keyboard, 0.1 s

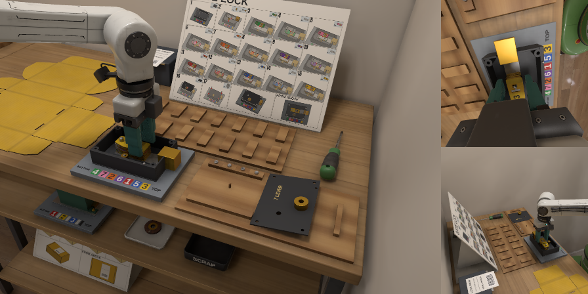R -146 460 621, 0 100 0, -36 0 -93, 42. Base. Camera 1368, 2 60 80, 100 -4 0

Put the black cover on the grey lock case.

> d4 r10 s3 q1 z3
